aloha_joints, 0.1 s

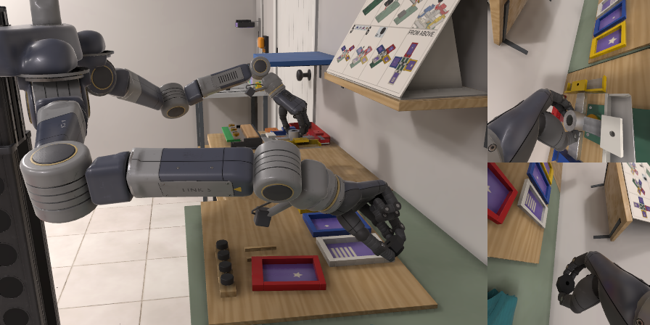R joints 75 79 -83 63 115 -38 -97, 628 -521 163, 62 -35 -71, 60 79 13, 31, tips 15 23 124, 24 69 125, 6 69 125, -10 43 56, -22 42 51. L joints 38 71 -49 51 67 -71 -53, 686 317 134, 19 17 -97, -67 74 -1, 29, tips 15 -24 124, 24 -71 126, 7 -66 125, -10 -43 56, -22 -42 51. Torso joints 534. Base. Camera 309 -1153 517, 13 94 -31, 99 -14 -2
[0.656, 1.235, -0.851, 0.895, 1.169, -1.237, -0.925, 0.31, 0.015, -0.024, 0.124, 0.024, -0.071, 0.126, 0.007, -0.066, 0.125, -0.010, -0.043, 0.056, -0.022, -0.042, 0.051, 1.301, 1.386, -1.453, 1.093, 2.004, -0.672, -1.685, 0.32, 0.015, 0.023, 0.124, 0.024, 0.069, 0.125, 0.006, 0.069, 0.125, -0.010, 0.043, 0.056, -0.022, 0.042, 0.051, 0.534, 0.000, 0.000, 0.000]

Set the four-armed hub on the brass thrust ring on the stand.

[0.655, 1.233, -0.852, 0.892, 1.168, -1.234, -0.926, 0.16, 0.018, -0.046, 0.118, 0.022, -0.058, 0.122, 0.006, -0.056, 0.121, -0.011, -0.043, 0.056, -0.021, -0.041, 0.052, 1.301, 1.386, -1.453, 1.094, 2.004, -0.672, -1.685, 0.17, 0.017, 0.036, 0.122, 0.023, 0.062, 0.124, 0.006, 0.064, 0.123, -0.011, 0.042, 0.056, -0.022, 0.042, 0.051, 0.534, 0.000, 0.000, 0.000]
